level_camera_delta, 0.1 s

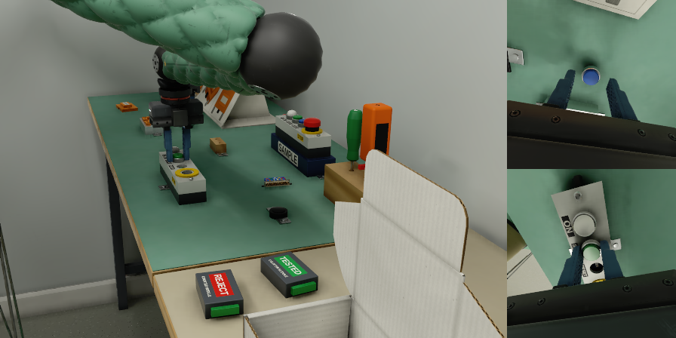R -168 434 1296, 0 100 0, 95 0 32, 27. L -189 456 1735, 0 100 0, 33 0 -95, 48. Base. Camera 498, 0 34 94, 100 0 0

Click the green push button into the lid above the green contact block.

R500497500500500500473 L499515499500500500500 B500500500
